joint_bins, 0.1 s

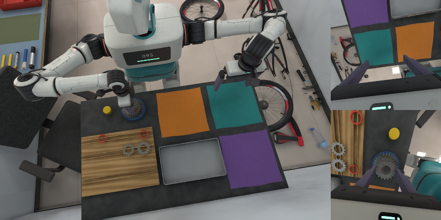R joints 116 40 -94 132 -67 86 0, 291 -124 84, 0 0 -100, -100 -1 0, 75. L joints 139 69 -102 112 -60 115 -133, 329 339 218, 0 0 -100, 0 -100 0, 128. Torso joints 300. Base. Camera 635 23 939, -32 2 -95, 15 99 -3

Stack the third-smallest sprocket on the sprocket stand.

127 128 128 128 127 128 128 131 128 128 128 128 128 128 128 255 128 128 128 128
